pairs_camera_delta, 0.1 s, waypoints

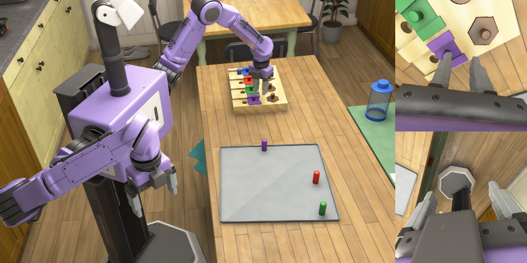R -105 167 999, 8 78 62, -77 44 -46, 94. L 274 -181 1771, 8 78 63, 75 37 -55, 33. Base. Camera 1082, -8 -78 -62

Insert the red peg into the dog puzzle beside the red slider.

R: position x=+0 y=+0 z=+0 rotation rx=-0.1 ry=+0.1 rz=-0.5 | L: position x=+12 y=+28 z=-36 rotation rx=-0.5 ry=-0.3 rz=-0.4
